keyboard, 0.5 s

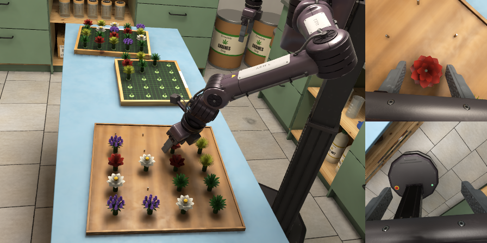R 354 575 1514, 0 100 0, 42 0 91, 110. L 77 738 917, -30 91 30, 71 0 71, 62. Base. Camera 780, 8 57 82, 99 -14 0

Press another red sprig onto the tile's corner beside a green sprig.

L> x30
